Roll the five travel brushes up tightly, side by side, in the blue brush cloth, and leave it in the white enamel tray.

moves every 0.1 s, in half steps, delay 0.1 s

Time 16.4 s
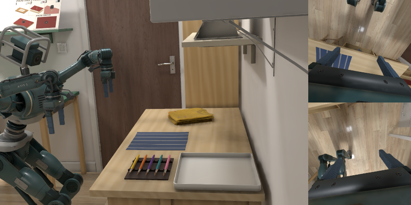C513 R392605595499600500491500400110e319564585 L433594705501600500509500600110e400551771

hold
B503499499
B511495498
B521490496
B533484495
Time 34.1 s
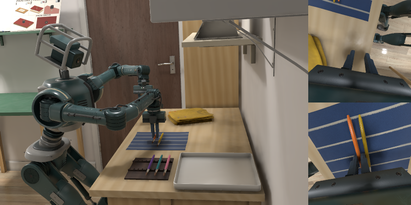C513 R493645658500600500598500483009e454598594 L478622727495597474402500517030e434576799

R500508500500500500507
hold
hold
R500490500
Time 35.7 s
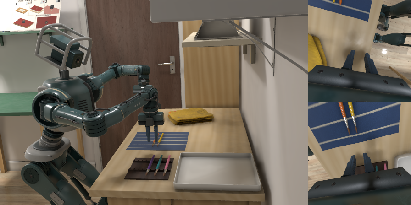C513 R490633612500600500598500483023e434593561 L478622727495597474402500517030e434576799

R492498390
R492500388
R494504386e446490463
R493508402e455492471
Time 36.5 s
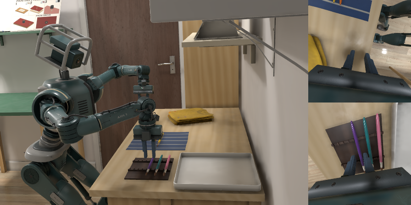C513 R488635575500600500599500483023e418593549 L478622727495597474402500517030e434576799

hold
hold
R500522500
R500542503
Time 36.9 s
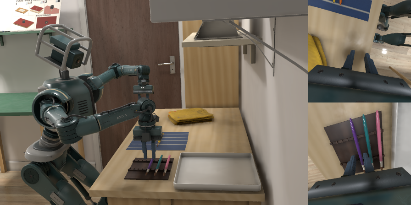C513 R487636575500600500599500483023e417593549 L478622727496597474402500517030e434576799

R498544501500502500500
R498530501
R500516500
hold
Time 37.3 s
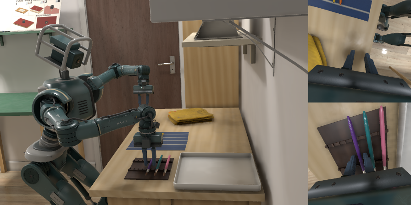C513 R487644575500600500598500482023e417596549 L478622727495597474402500517030e434576799

hold
R498498501500500500484
hold
R500500500
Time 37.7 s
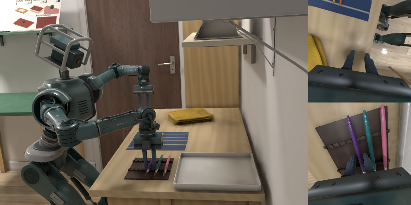C513 R487644575500600500598500482023e417596549 L478622727495597474402500517030e434576799

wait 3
R500500500500500500496
hold
R501498502
R500486510
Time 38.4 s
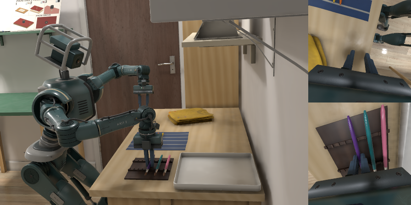C513 R487644575500600500598500482009e417596549 L478622727495597474402500517030e434576799

R499470526
R501462557
R502464584
R502472602
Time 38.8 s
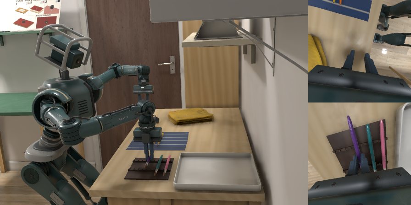C513 R487638583501600500598499482009e419595550 L478622727495597474402500517030e434576799

R499480604e546490530
R498488607501500502500
R500490606
R500496606
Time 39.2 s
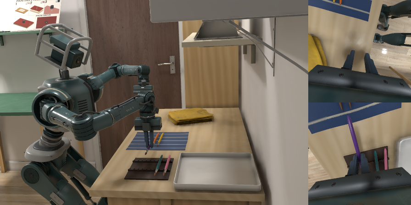C513 R487634608500600500598500482009e432593559 L478622727495597475402500517030e434576799

R502496604
R500500606
R501502607
R500506606
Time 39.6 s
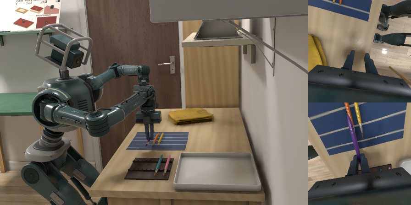C513 R487634630500600500598500482009e443594571 L478622727495597475402500517030e434576799

R500508606500498500500e545494569
R499514604
R502516599
R501524580
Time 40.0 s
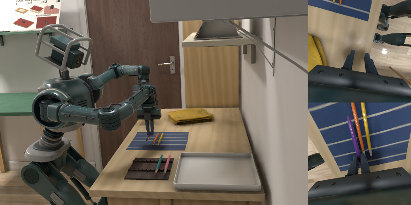C513 R487636649500600499598500483009e450593583 L478622727495597474402500517030e434576799

R500526553
R499518526
hold
hold
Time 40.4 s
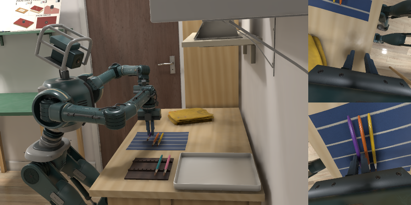C513 R487640659500600500598500482009e454596592 L478622727496597474402500517030e434576799

hold
R500516500
R500532500
R502534499
R502524499500500500510
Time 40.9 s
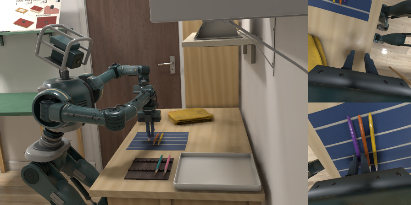C513 R487644659500600500598500483009e454598592 L478622727495597474402500517030e434576799

R500512500500500500507
hold
hold
R499496498
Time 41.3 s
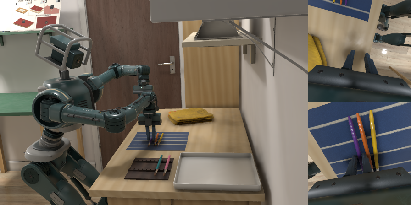C513 R488646659500600500598500483016e454599592 L478622727495597474402500517030e434576799

R500482500
R501466494500500500507
R503458468
R506460435
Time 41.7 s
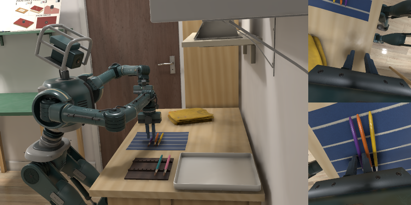C513 R488643658500600500598500483017e454597592 L478622727495597474402500517030e434576799

R510468407
R510476394
R512484387e459486426
R511488386
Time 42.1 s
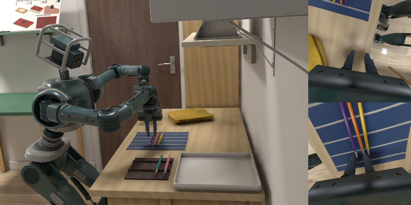C513 R489636641500600500598500483023e448595580 L478622727495597474402500517030e434576799

R511490386
R511492386500502500500
R511494386
R511496386
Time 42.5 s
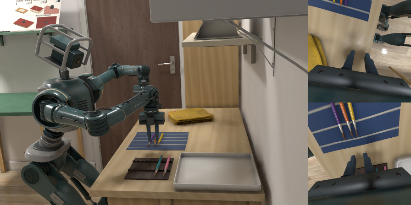C513 R492634618500600500598500482023e439593566 L478622727495597474402500517030e434576799

R511498386
R513500385e458494464
R511502383e461492469
R511506389e469492476
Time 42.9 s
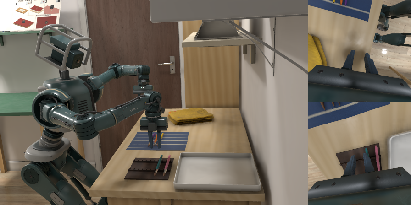C513 R494633594500600500598500482023e430593557 L478622727495597474402500517030e434576799

R509512410
R505514438
R503510468
hold
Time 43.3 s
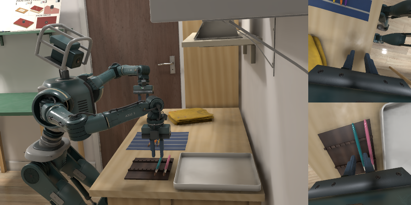C513 R496635575500600501598500482023e425592553 L478622727495597474402500517030e434576799

hold
hold
R500500500
hold
R500512500
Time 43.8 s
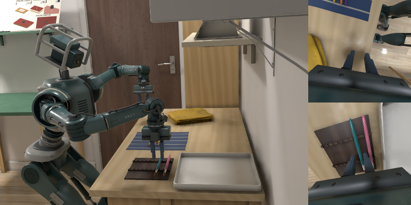C513 R496636573500600500598500482023e424592553 L478622727495597474402500517030e434576799

R498534501
R498544501
R499538498500498500500
R500522500
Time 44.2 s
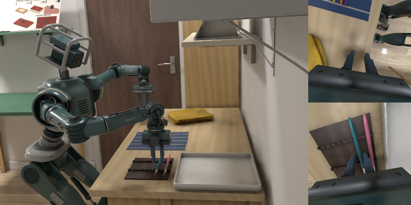C513 R496642574500600500598500482023e424595553 L478622727495597474402500517030e434576799

R500510500
hold
hold
R500500500500500500484
hold
